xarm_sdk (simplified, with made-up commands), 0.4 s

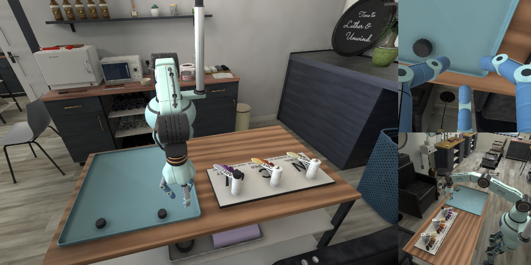R 688 -25 77, 0 0 -100, 30 95 0, 42, tips 0 -29 147, 26 14 146, -25 15 147. Base. Camera 1097 -42 567, -83 16 -53, 22 98 -3
arm.set_servo_cartesian([688.2, -25.4, 76.6, 179.9, 0.2, 162.3])
arm.set_gripper_position(253)
arm.move_thumb(0.0, -29.1, 146.9)
arm.move_index(25.6, 14.3, 146.3)
arm.move_middle(-24.9, 15.1, 146.8)
base.move(0.0, 0.0, 0.0)

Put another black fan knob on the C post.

arm.set_servo_cartesian([694.1, -78.9, 58.9, 180.2, 0.1, 194.3])
arm.set_gripper_position(254)
arm.move_index(25.7, 14.4, 146.2)
arm.move_middle(-24.8, 14.9, 146.8)
